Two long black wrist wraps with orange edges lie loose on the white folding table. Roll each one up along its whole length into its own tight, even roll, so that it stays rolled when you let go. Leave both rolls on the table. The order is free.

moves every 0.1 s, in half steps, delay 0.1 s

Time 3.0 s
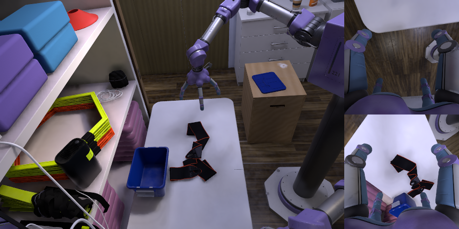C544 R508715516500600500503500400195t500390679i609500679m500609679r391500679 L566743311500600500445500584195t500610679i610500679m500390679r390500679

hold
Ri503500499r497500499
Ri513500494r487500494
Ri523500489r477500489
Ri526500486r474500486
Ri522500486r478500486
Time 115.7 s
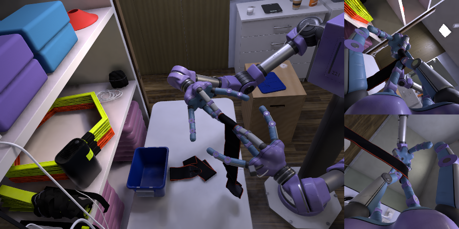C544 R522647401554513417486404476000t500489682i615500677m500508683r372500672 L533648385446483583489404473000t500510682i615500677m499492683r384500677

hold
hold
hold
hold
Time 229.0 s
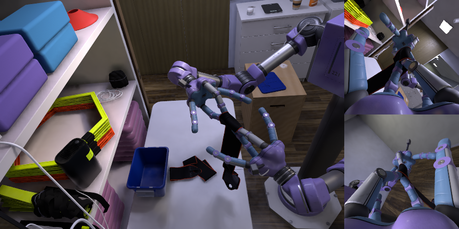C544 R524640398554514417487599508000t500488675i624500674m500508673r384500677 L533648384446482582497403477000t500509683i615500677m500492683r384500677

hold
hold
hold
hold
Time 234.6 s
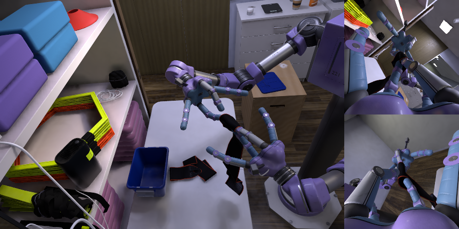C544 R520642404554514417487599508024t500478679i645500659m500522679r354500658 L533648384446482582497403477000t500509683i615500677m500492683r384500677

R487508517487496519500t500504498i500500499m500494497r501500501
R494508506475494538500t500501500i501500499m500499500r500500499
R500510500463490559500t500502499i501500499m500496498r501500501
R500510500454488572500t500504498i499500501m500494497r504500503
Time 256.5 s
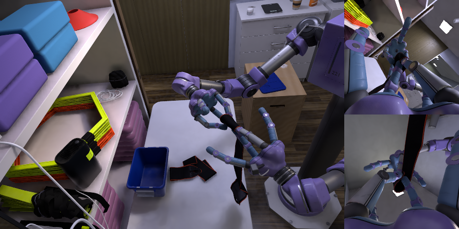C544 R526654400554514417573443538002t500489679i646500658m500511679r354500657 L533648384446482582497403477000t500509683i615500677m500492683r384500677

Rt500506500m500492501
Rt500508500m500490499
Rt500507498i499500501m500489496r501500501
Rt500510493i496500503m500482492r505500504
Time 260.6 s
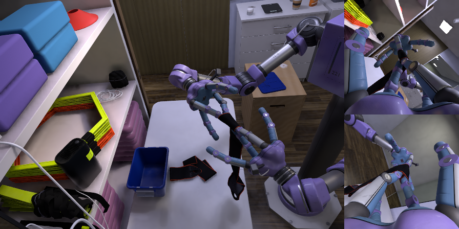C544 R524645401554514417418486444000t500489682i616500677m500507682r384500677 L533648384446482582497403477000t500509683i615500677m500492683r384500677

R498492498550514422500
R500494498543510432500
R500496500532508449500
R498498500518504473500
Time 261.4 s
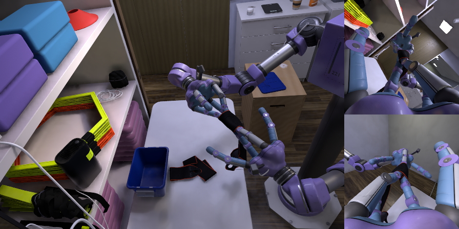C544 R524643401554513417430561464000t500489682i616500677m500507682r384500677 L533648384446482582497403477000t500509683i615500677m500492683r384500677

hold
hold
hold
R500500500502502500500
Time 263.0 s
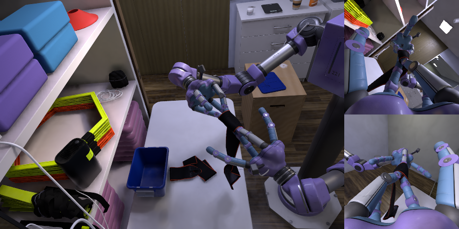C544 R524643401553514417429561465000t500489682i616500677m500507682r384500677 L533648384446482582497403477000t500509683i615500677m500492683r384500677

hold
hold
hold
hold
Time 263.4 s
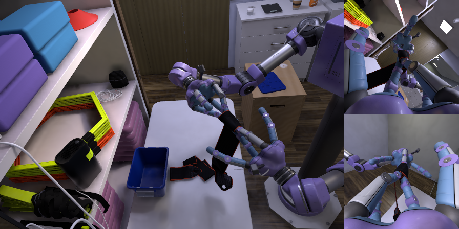C544 R524643401553514417429561465000t500489682i616500677m500507682r384500677 L533648384446482582497403477000t500509683i615500677m500492683r384500677

hold
hold
hold
hold
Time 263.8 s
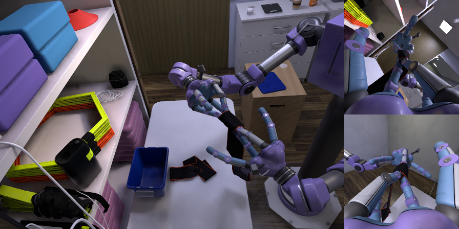C544 R524643401553514417429561465000t500489682i616500677m500507682r384500677 L533648384446482582497403477000t500509683i615500677m500492683r384500677

hold
hold
hold
hold
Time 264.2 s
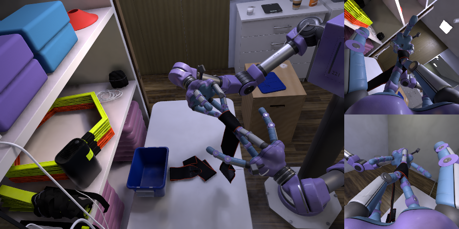C544 R524643401553514417429561465000t500489682i616500677m500507682r384500677 L533648384446482582497403477000t500509683i615500677m500492683r384500677

hold
hold
hold
hold
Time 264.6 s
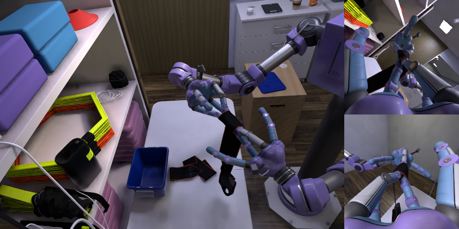C544 R524643401553514417429561465000t500489682i616500677m500507682r384500677 L533648384446482582497403477000t500509683i615500677m500492683r384500677

hold
hold
hold
hold
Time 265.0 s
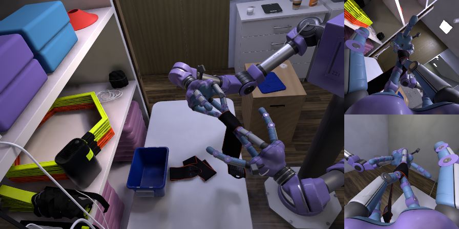C544 R524643401553514417429561465000t500489682i616500677m500507682r384500677 L533648384446482582497403477000t500509683i615500677m500492683r384500677

hold
hold
hold
hold
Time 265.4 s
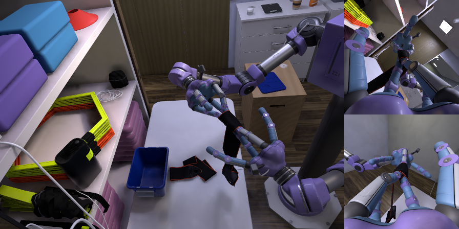C544 R524643401553514417429561465000t500489682i616500677m500507682r384500677 L533648384446482582497403477000t500509683i615500677m500492683r384500677

hold
hold
hold
hold
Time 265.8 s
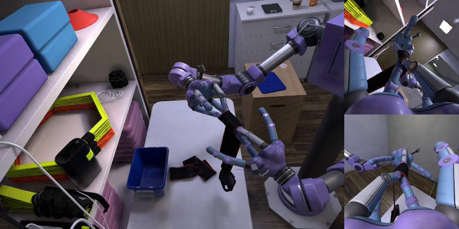C544 R524643401553514417429561465000t500489682i616500677m500507682r384500677 L533648384446482582497403477000t500509683i615500677m500492683r384500677

hold
hold
hold
hold
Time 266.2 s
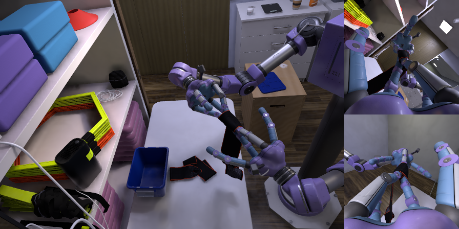C544 R524643401553514417429561465000t500489682i616500677m500507682r384500677 L533648384446482582497403477000t500509683i615500677m500492683r384500677

hold
hold
hold
hold
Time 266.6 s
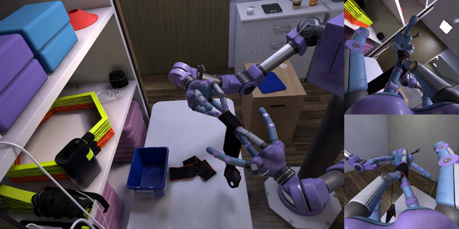C544 R524643401553514417429561465000t500489682i616500677m500507682r384500677 L533648384446482582497403477000t500509683i615500677m500492683r384500677

hold
hold
hold
hold
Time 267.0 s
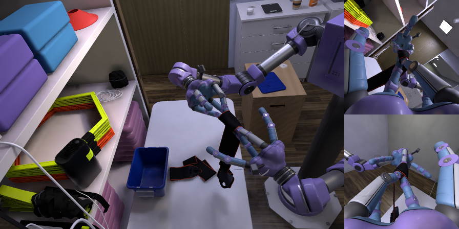C544 R524643401553514417429561465000t500489682i616500677m500507682r384500677 L533648384446482582497403477000t500509683i615500677m500492683r384500677

hold
hold
hold
hold
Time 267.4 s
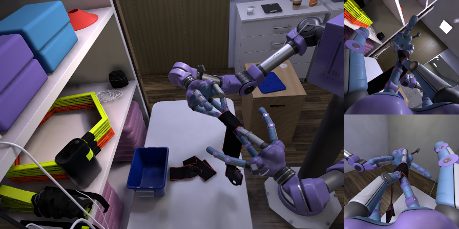C544 R524643401553514417429561465000t500489682i616500677m500507682r384500677 L533648384446482582497403477000t500509683i615500677m500492683r384500677

hold
hold
hold
hold
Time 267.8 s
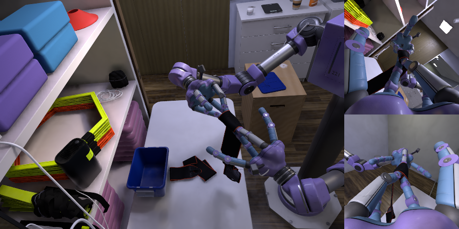C544 R524643401553514417429561465000t500489682i616500677m500507682r384500677 L533648384446482582497403477000t500509683i615500677m500492683r384500677

hold
hold
hold
hold
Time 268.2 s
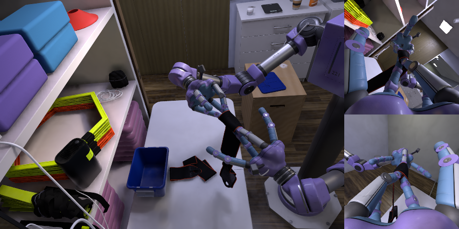C544 R524643401553514417429561465000t500489682i616500677m500507682r384500677 L533648384446482582497403477000t500509683i615500677m500492683r384500677

hold
hold
hold
hold
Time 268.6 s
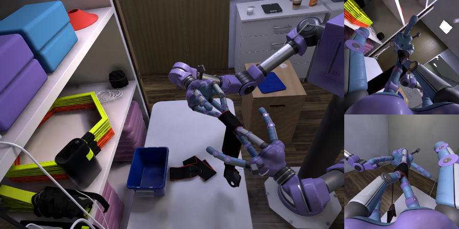C544 R524643401553514417429561465000t500489682i616500677m500507682r384500677 L533648384446482582497403477000t500509683i615500677m500492683r384500677

hold
hold
hold
hold
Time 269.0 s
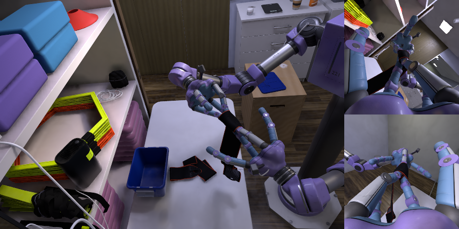C544 R524643401553514417429561465000t500489682i616500677m500507682r384500677 L533648384446482582497403477000t500509683i615500677m500492683r384500677

hold
hold
hold
hold
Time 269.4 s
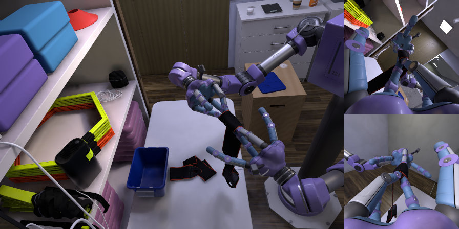C544 R524643401553514417429561465000t500489682i616500677m500507682r384500677 L533648384446482582497403477000t500509683i615500677m500492683r384500677

Lt500485492i501500500m500518491
Lt500491494i508500496m500511494r492500496
L502498498t500502496i520500489m500497498r483500491
Lt500509497i522500487m500488497r478500487
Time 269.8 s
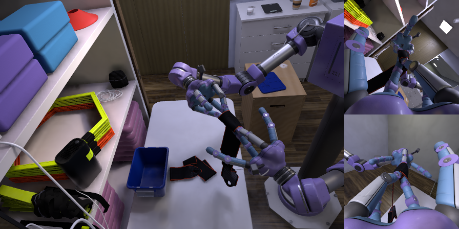C544 R524643401553514417429561465000t500489682i616500677m500507682r384500677 L533648384446482582497403477000t500510683i617500676m500492683r383500677

L500500500t500510497i520500487m500491495r481500488
Lt500511498i514500489m500480499r486500489
Lt500505499m500491500r491500492
Lt500501500m500496501r495500496
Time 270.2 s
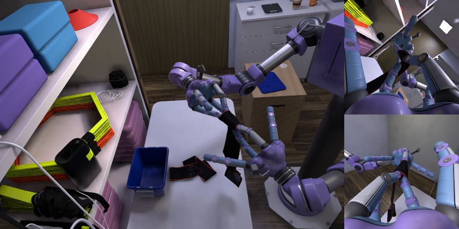C544 R524643401553514417429561465000t500489682i616500677m500507682r384500677 L533648384446482582497403477017t500520679i642500661m500483678r359500662

Lr497500497
Lt500499500r495500496
L500502502
L498504504
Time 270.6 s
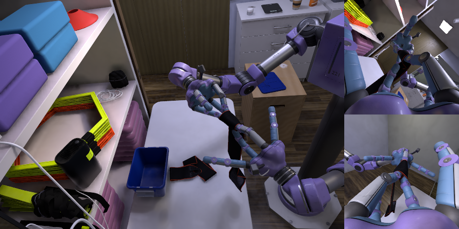C544 R524643401553514417429561465000t500489682i616500677m500507682r384500677 L533648384446482582497403477023t500521679i646500658m500479679r356500659

L498506504
L498508502
L500508502
L500508504
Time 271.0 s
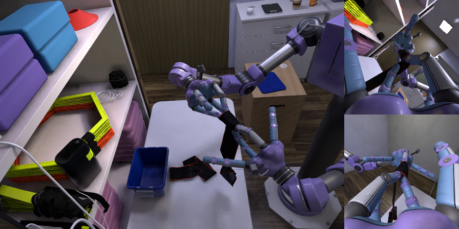C544 R524643401553514417429561465000t500489682i616500677m500507682r384500677 L533649385446482582497403477022t500521679i646500658m500479679r354500658

R500500500500500498500 L498506504496500502500
R500500498502500494500 L496502498481498514500
R498500498505500492500 L494500494460494527500
R498500500507502489500 L491496489442492549500
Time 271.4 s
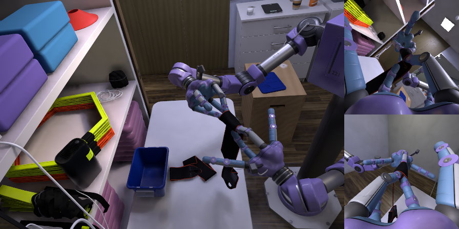C544 R524643400554513417430563465000t500489682i616500677m500507682r384500677 L533650385446485583501402482022t500521679i646500658m500479679r354500658

R500500500507502489500 L489492487431494566500
R500500500507502489500 L489488487426498574500
R500498498507502489500 L489486489424502576500
R500498500507502489500 L489482493424506576500
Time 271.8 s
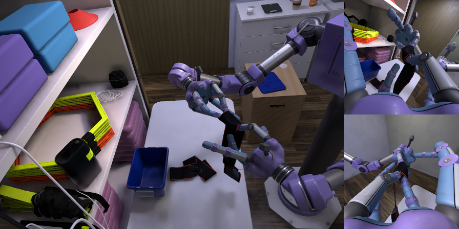C544 R524643400554513417435570469000t500489682i616500677m500507682r384500677 L530649383446501584543414528022t500521679i646500657m500479679r354500658

R500500500507502489500 L492480495426508576500
R500500500507502489500 L494480496434510579500
R500500500507502489500 L496482498440512581500
R498498500505502490500 L498482502444514583500
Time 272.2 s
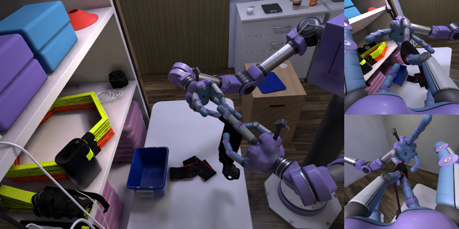C544 R524643400554514417441576474000t500489682i616500677m500507682r384500677 L529646382446514583579476556022t500521679i646500657m500479679r354500658

R498498500505502490500 L500482506446514582500
R500500500507500489500 L502484506444514585500
R500500498507500489500 L506484506443514587500
R500500498507502489500 L511486507443516587500
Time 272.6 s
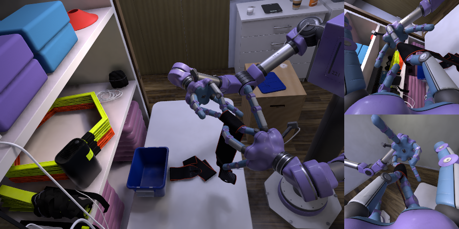C544 R523643400554513417447582478000t500489682i616500677m500507682r384500677 L529642382446514583577548543022t500521679i646500657m500479679r354500658

R500500500507502491500 L513488511442516585500
R500500500506502494500 L513492511443514587500
L515496511443514587500
L515500509444514585500
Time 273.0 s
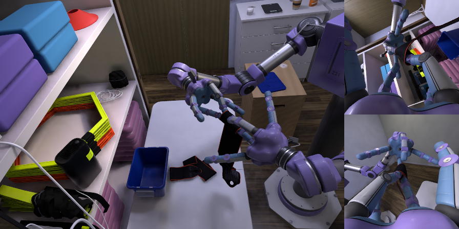C544 R523643400554514417452586483000t500489682i616500677m500507682r384500677 L531640384446514583531595504022t500521679i646500657m500479679r354500658

L515502509444516583500
L513504509454514572500
L511504507464510555500
L506504504478506532500
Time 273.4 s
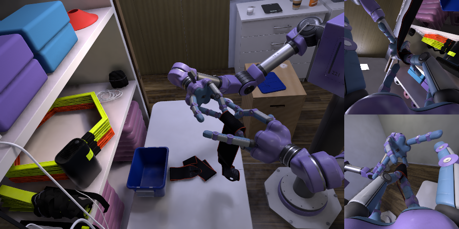C544 R523643400554514417452586483000t500489682i616500677m500507682r384500677 L534640386446514583472590466022t500521679i646500657m500479679r354500658

L502500500491502513500
L500500500
hold
hold
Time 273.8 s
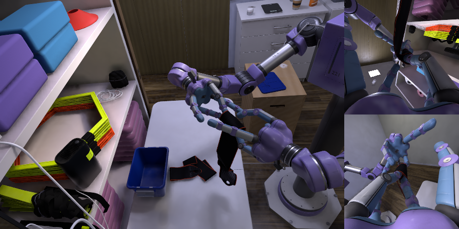C544 R523643400554514417452586483000t500489682i616500677m500507682r384500677 L535640387446514583458581459022t500521679i646500657m500479679r354500658

hold
hold
hold
hold
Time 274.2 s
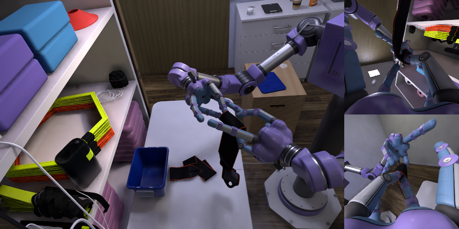C544 R523643400554514417452586483000t500489682i616500677m500507682r384500677 L535640387446514583458581459022t500521679i646500657m500479679r354500658

hold
hold
hold
hold
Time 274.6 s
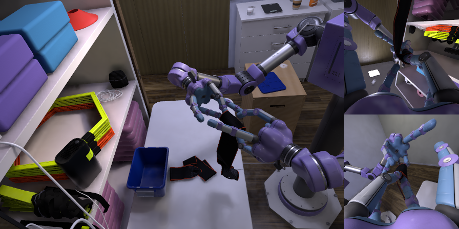C544 R523643400554514417452586483000t500489682i616500677m500507682r384500677 L535640387446514583458581459022t500521679i646500657m500479679r354500658

hold
hold
hold
hold
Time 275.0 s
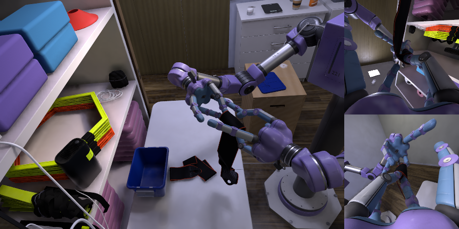C544 R523643400554514417452586483000t500489682i616500677m500507682r384500677 L535640387446514583458581459022t500521679i646500657m500479679r354500658

hold
hold
hold
hold
